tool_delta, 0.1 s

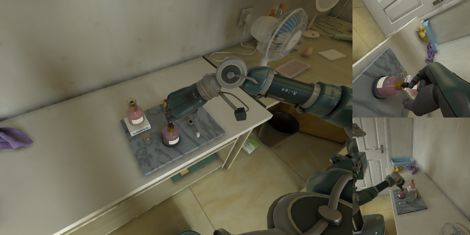R -2 415 342, -28 90 34, -85 -6 -53, 11, tips 15 28 124, 15 65 125, 7 43 74, -10 40 66, -21 39 59. Camera 542, 0 77 64, 100 0 0

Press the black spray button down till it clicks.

R503499502501502499501t500500500i500500500m500500500r500500500l500500500
